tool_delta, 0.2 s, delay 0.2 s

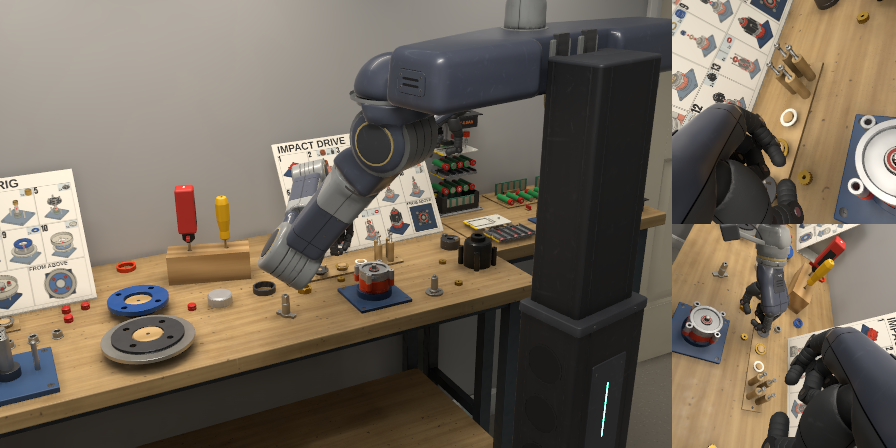R 221 468 1635, 0 100 0, -99 0 -11, 15, tips 17 25 106, 17 68 108, 6 44 74, -10 40 66, -21 39 60. L -4 666 1560, 1 100 -4, -38 -4 -92, 4, tips 18 -33 106, 18 -62 108, 6 -43 74, -10 -40 66, -22 -39 59. Base. Camera 743, -1 36 93, 100 2 0

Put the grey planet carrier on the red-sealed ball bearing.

R500500500500500500499t500500500i500500500m500500501r500499500l500500500 L437475522504498495501t500500499i500501500m500500501r500499500l500500501 B500500500
